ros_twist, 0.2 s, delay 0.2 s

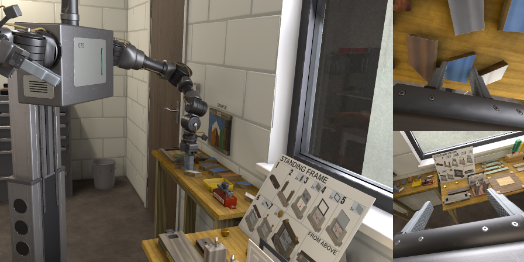R 349 -510 481, 75 44 -50, 54 -84 7, 110. L 412 386 25, 0 0 -100, 60 -80 0, 45. Base. Camera 871 -1220 558, -25 94 -21, 96 27 5

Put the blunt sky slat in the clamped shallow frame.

right_twist: {linear: {x: 0.000, y: 0.000, z: 0.000}, angular: {x: 0.00, y: 0.00, z: 0.00}}
right_gripper: {position: 0.110}
left_twist: {linear: {x: 0.000, y: 0.000, z: 0.063}, angular: {x: 0.00, y: 0.00, z: 0.00}}
left_gripper: {position: 0.034}
cmd_vel: {linear: {x: 0.000, y: 0.000}, angular: {z: 0.00}}
